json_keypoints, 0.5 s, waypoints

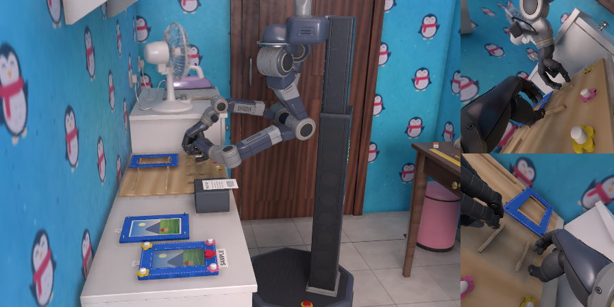R 477 24 31, 0 1 -100, 91 42 0, 30, tips 15 24 124, 23 70 125, 6 69 125, -10 40 66, -21 39 60. L 419 138 55, 69 -28 -67, -52 46 -72, 17, tips 15 -31 124, 23 -63 125, 6 -63 125, -10 -40 66, -22 -39 60. Base. Camera -254 1665 640, 31 -89 -33, -95 -32 0
{"right": {"points": [477.4, 23.1, 151.2, 454.4, 13.2, 31.2, 500.2, 34.3, 31.3], "thumb": [15.1, 24.0, 124.1], "index": [23.4, 69.5, 124.7], "middle": [6.2, 69.5, 125.2], "ring": [-9.8, 40.0, 66.1], "little": [-21.3, 39.0, 59.7]}, "left": {"points": [336.8, 171.1, 135.4, 409.7, 146.5, 41.5, 428.9, 129.2, 68.3], "thumb": [15.3, -30.8, 124.4], "index": [23.4, -63.5, 125.3], "middle": [6.0, -62.6, 125.3], "ring": [-10.2, -40.2, 65.8], "little": [-21.8, -38.9, 59.5]}, "base": [0.0, 0.0, 0.000]}

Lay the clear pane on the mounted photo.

{"right": {"points": [477.4, 23.4, 150.6, 454.1, 13.4, 30.7, 499.9, 34.5, 30.6], "thumb": [15.2, 23.9, 124.4], "index": [24.4, 68.5, 125.7], "middle": [6.2, 69.6, 125.3], "ring": [-10.6, 40.0, 66.2], "little": [-20.6, 39.1, 59.7]}, "left": {"points": [338.8, 168.9, 135.3, 415.9, 140.6, 47.2, 426.9, 130.7, 62.6], "thumb": [15.4, -38.5, 124.4], "index": [23.4, -54.5, 125.3], "middle": [6.0, -53.2, 125.3], "little": [-21.5, -38.9, 59.7]}, "base": [0.0, -0.1, 0.000]}
